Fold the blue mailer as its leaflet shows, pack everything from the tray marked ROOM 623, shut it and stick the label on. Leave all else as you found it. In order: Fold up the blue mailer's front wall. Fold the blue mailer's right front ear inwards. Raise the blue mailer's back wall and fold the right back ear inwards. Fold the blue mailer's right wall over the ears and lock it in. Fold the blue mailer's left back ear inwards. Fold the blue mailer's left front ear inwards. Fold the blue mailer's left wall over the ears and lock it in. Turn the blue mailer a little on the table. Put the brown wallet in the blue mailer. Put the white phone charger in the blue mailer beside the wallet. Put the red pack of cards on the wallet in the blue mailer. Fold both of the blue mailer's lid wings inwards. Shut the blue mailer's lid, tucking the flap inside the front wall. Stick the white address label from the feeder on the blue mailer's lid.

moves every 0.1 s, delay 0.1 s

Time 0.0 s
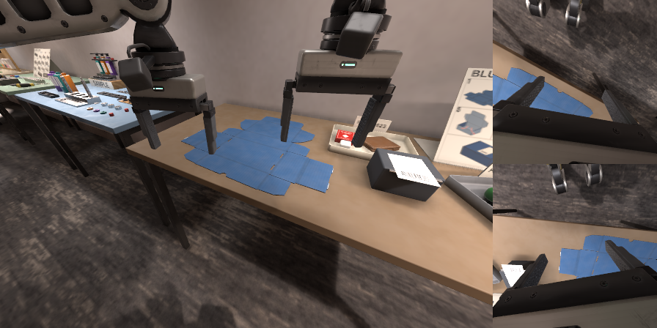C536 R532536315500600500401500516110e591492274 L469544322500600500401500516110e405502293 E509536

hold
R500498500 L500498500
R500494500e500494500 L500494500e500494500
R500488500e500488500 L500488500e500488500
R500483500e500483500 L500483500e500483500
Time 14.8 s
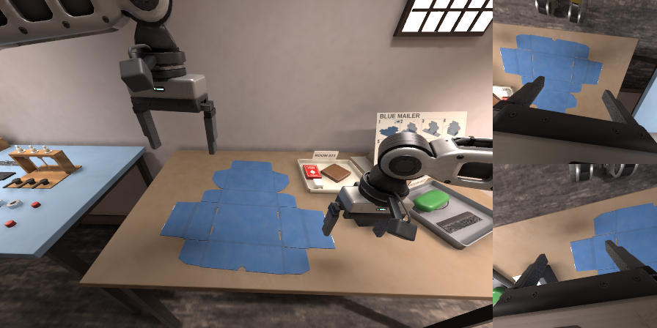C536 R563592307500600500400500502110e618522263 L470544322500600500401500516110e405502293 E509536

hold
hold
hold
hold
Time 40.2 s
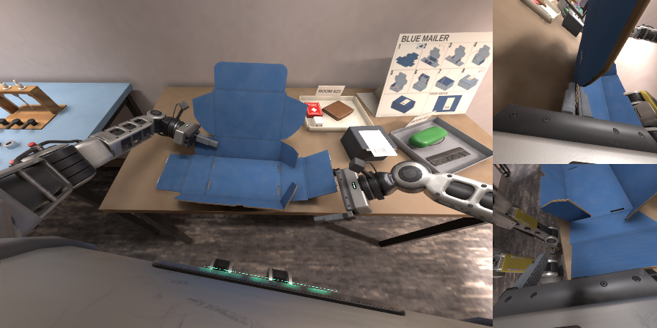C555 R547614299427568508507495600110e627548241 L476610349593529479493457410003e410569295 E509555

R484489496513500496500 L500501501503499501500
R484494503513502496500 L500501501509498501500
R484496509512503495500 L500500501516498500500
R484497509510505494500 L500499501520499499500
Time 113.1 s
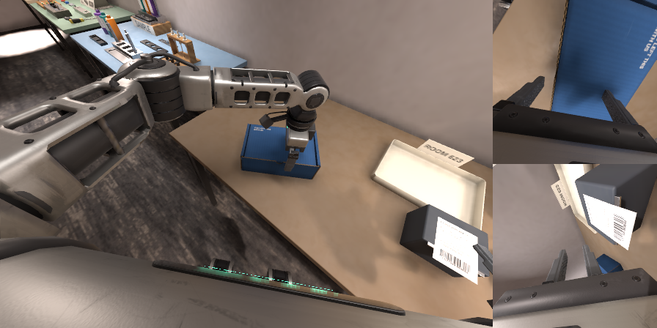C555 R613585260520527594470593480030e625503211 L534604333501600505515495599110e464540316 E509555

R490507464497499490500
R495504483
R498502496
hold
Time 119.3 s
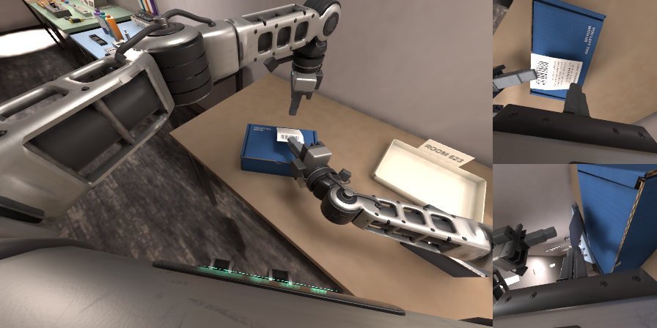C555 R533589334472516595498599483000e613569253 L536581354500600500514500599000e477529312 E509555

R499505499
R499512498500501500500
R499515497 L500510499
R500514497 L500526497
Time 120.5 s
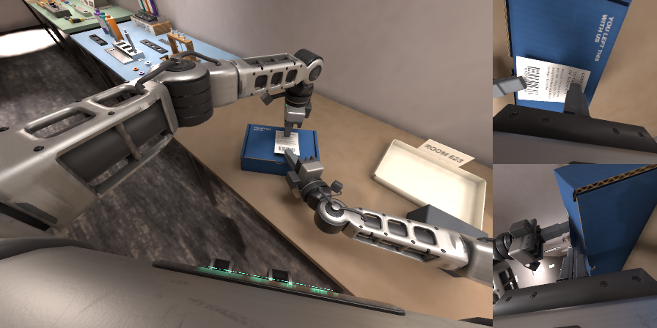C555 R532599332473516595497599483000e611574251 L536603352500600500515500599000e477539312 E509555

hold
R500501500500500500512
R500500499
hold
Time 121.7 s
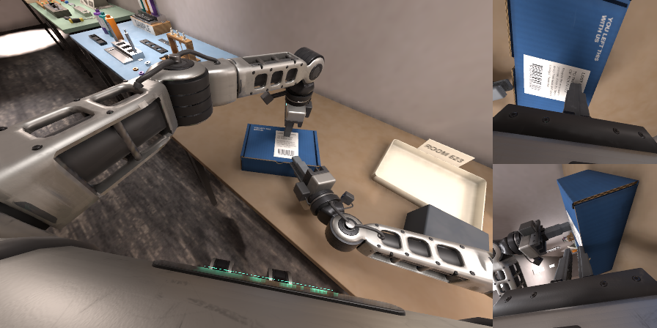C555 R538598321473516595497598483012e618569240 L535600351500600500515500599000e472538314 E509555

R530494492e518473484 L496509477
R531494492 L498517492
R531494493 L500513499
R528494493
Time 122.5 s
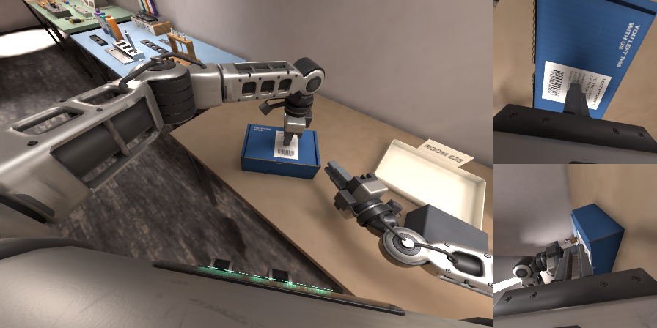C555 R558594316473516595497598483012e627553230 L534603343500600500515500599000e468540315 E509555

L498488482e488491504
L495497468
L496510477
L499518492
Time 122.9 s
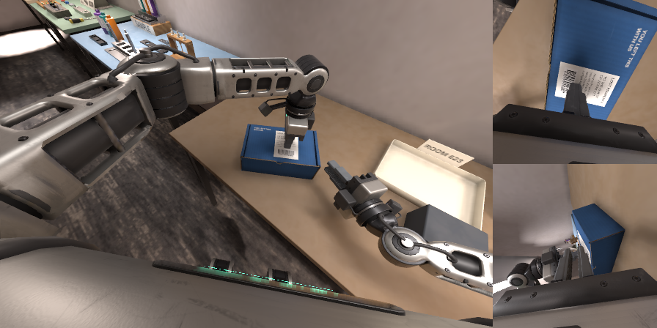C555 R558594316473516595497598483012e627553230 L533601334500600500515500599000e463540316 E509555

L500513499
hold
L500506500
hold
hold
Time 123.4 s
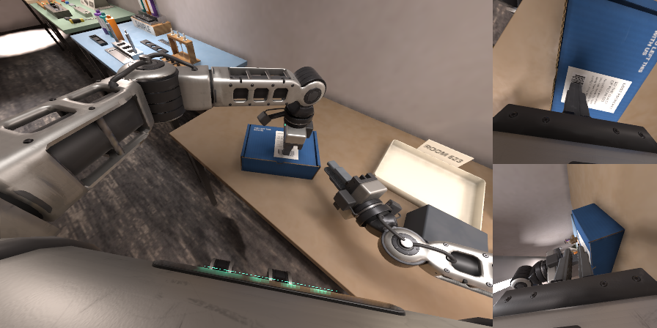C555 R558594316473516595497598483012e627553230 L533604334500600500515500599000e463541316 E509555

R513494499500500500540 L499488500500500500540
R525488497500500500540 L496471500500499500540
R528486495500500500531 L488462500500495500540
R525487496 L478465500500491500527
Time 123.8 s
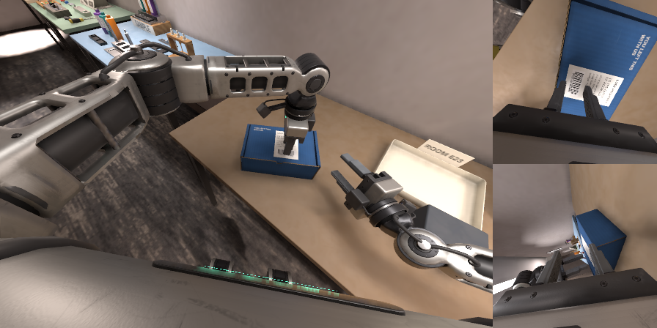C555 R566590315473516595497598483061e629544225 L530593334500600500512500599042e459536317 E509555

R516492498 L473468501499489500500e474482505
L474471501499490500500e473483503
L484482501500494500500
hold
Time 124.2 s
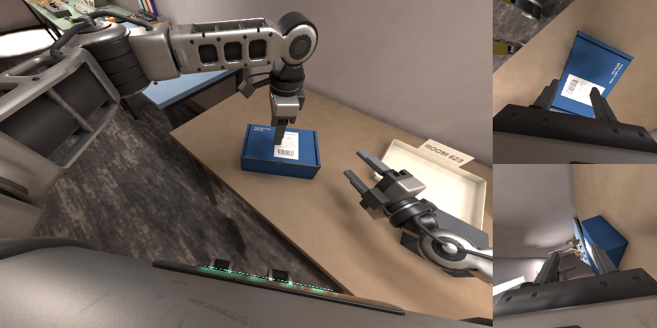C555 R570588314473516595497598483061e630539222 L520581334501600500498500600060e449529319 E509555

L500500500
hold
hold
hold
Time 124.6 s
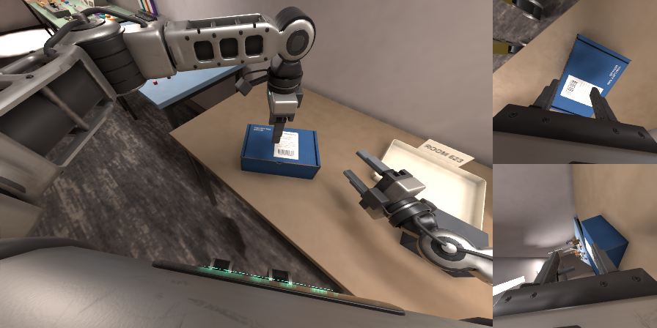C555 R570588314473516595497598483061e630539222 L520581334500600500498500600060e449529319 E509555

hold
hold
hold
hold
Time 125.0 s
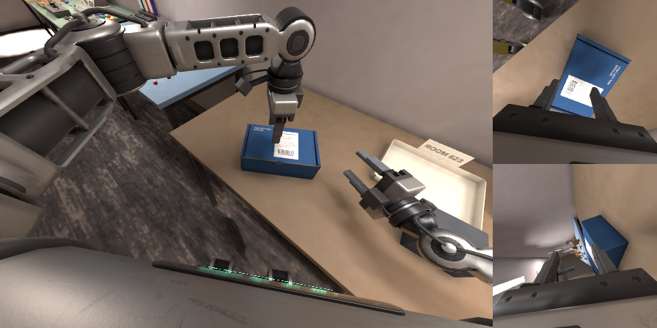C555 R570588314473516595497598483061e630539222 L520581334500600500498500600060e449529319 E509555

hold
hold
hold
hold
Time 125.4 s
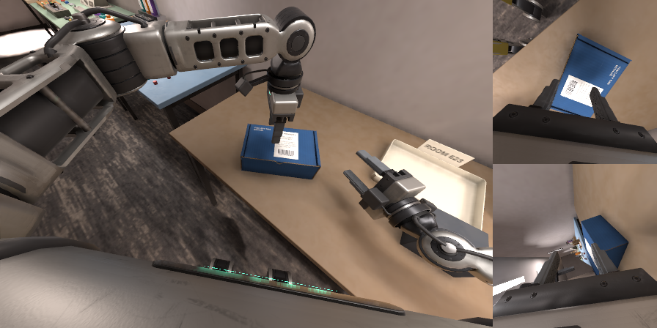C555 R570588314473516595497598483061e630539222 L520581334500600500498500600060e449529319 E509555

done
